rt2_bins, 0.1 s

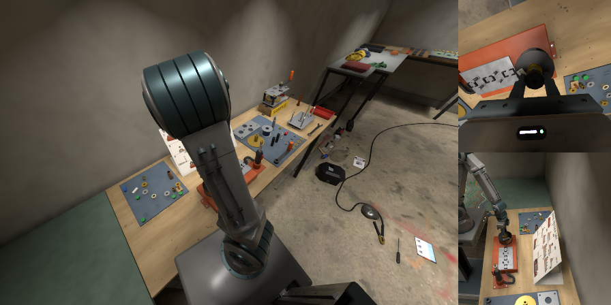R 374 -39 150, 0 0 -100, 4 100 0, 37. Base. Camera -9 107 765, 57 -36 -73, -54 -84 0

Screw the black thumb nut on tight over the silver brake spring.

0 128 128 128 128 128 128 144 128 128 128
